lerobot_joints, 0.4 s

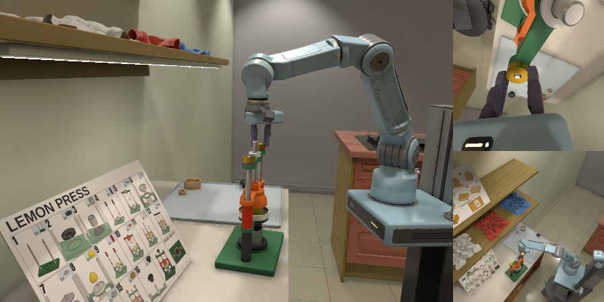R joints -43 35 -39 78 -3 88 44, 587 194 299, 1 0 -100, 92 39 1, 29. Torso joints 597. Base. Camera 733 1178 495, -6 -97 -22, -100 6 1
{"j1.pos": -43.4, "j2.pos": 35.4, "j3.pos": -39.5, "j4.pos": 77.8, "j5.pos": -3.2, "j6.pos": 88.3, "j7.pos": 44.2, "grip.pos": 41, "t1.pos": 597.1, "forward.pos": 0.0, "left.pos": 0.0, "turn_left.pos": 0.0}

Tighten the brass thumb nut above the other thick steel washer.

{"j1.pos": -49.9, "j2.pos": 40.2, "j3.pos": -55.8, "j4.pos": 78.5, "j5.pos": 5.2, "j6.pos": 93.5, "j7.pos": 84.0, "grip.pos": 33, "t1.pos": 596.5, "forward.pos": 0.0, "left.pos": 0.0, "turn_left.pos": 0.0}
